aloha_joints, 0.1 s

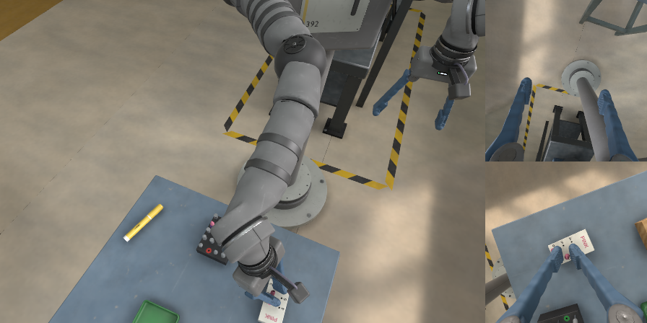R joints 93 -18 113 50 68 87 69, 747 -215 63, 21 27 -94, 78 -62 0, 12. L joints 106 38 -89 119 -111 114 -158, 416 120 230, 0 0 -100, -37 -93 0, 124. Camera 860 -294 734, -56 4 -83, 7 100 0
[1.851, 0.668, -1.556, 2.073, -1.945, 1.993, -2.765, 1.00, 1.628, -0.321, 1.978, 0.875, 1.192, 1.515, 1.198, 0.10]

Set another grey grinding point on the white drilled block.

[1.851, 0.668, -1.556, 2.072, -1.945, 1.993, -2.765, 1.00, 1.655, -0.324, 1.977, 0.895, 1.167, 1.555, 1.151, 0.10]
